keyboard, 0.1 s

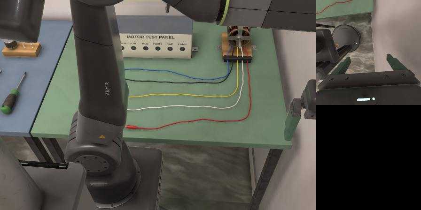R 266 522 340, 0 100 0, 99 0 -12, 110. Camera 1699, -5 77 63, 100 6 0

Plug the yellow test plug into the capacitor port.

-
